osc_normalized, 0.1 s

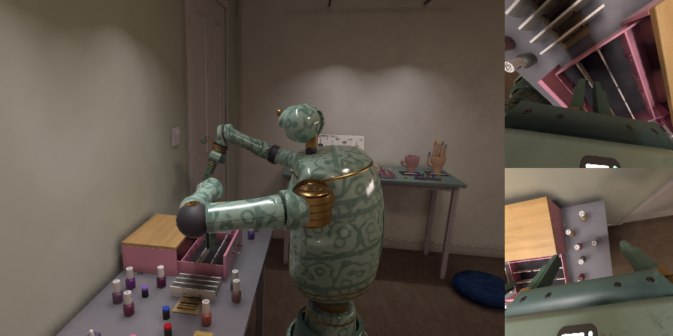R 558 -317 267, 38 4 -92, 9 -100 -1, 110. L 438 47 103, 0 0 -100, 72 -69 0, 15. Base. Camera 97 1113 661, 17 -96 -23, -98 -18 1

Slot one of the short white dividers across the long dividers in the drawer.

[0.000, 0.000, 0.000, 0.000, 0.000, 0.000, -1.00, 0.007, 0.050, -0.002, 0.000, 0.000, -0.113, 0.73, 0.000, 0.000, 0.000]
